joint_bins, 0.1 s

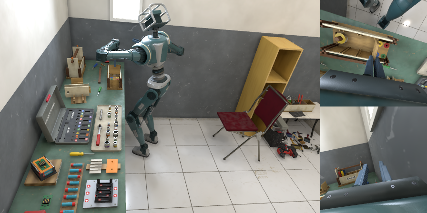R joints -48 48 29 137 -120 -9 -7, 397 -327 287, 94 29 20, 29 -96 0, 31. L joints 96 53 -92 134 95 -90 -66, 318 172 203, 0 0 -100, -55 84 0, 5. Torso joints 415. Base. Camera -745 1898 1143, 26 -79 -56, -92 -39 11

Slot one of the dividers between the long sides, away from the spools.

128 128 128 128 128 128 128 72 126 128 127 128 125 129 128 1 128 128 128 128
